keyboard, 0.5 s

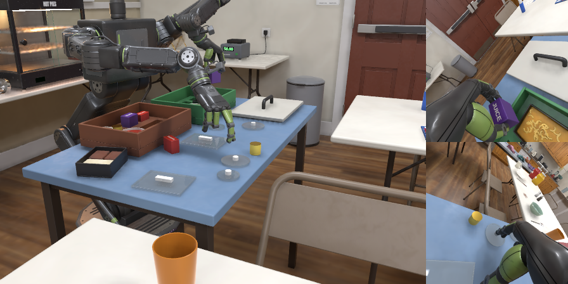R 12 353 1061, -1 100 -1, 66 0 -75, 96, tips 15 -9 124, 23 102 126, 6 104 126, -10 40 66, -21 40 59. L 2 268 1609, 0 100 -1, -76 0 -65, 43, tips 16 -17 124, 24 -75 125, 6 -75 126, -10 -42 56, -22 -42 51. Base. Camera 417, 0 34 94, 100 1 0

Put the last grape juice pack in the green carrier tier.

R> a1 s1 L> a1 s1 x15 thumb -1 0 0 B 6 -87 8.4
